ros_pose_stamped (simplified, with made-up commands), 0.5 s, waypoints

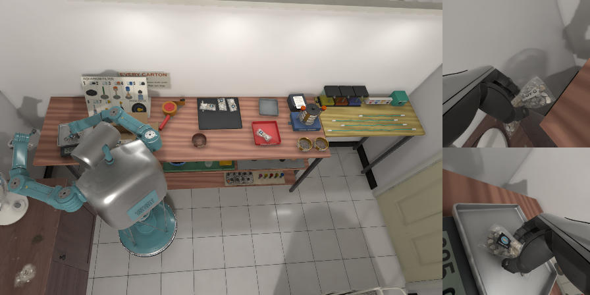R 613 5 49, 0 0 -100, 100 -3 0, 40, tips 15 19 125, 21 74 126, 4 73 126. L 659 300 129, 0 0 -100, -83 -56 0, 19, tips 15 -26 125, 21 -59 125, 4 -60 126. Base. Camera -669 134 1734, 29 -40 -87, -70 -70 10
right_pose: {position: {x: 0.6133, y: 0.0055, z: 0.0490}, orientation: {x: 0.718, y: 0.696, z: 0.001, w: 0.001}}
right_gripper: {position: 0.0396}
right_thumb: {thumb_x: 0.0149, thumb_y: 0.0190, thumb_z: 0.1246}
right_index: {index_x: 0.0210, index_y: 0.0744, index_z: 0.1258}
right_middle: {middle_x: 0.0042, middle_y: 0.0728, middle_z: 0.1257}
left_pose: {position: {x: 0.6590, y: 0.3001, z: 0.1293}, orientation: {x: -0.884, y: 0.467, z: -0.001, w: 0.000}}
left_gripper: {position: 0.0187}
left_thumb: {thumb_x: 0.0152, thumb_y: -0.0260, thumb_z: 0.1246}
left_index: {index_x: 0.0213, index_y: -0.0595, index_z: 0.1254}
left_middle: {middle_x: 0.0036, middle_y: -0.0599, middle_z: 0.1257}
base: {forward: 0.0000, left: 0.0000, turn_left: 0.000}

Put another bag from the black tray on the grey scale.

right_pose: {position: {x: 0.6086, y: -0.0176, z: 0.1046}, orientation: {x: 0.715, y: 0.699, z: 0.002, w: 0.001}}
right_gripper: {position: 0.0098}
right_thumb: {thumb_x: 0.0151, thumb_y: 0.0301, thumb_z: 0.1240}
right_index: {index_x: 0.0211, index_y: 0.0588, index_z: 0.1247}
right_middle: {middle_x: 0.0041, middle_y: 0.0597, middle_z: 0.1250}
left_pose: {position: {x: 0.6479, y: 0.2288, z: 0.1258}, orientation: {x: -0.857, y: 0.516, z: -0.001, w: 0.000}}
left_gripper: {position: 0.0044}
left_thumb: {thumb_x: 0.0153, thumb_y: -0.0343, thumb_z: 0.1228}
left_index: {index_x: 0.0207, index_y: -0.0550, index_z: 0.1244}
left_middle: {middle_x: 0.0037, middle_y: -0.0569, middle_z: 0.1246}
base: {forward: -0.0002, left: -0.0003, turn_left: 0.000}
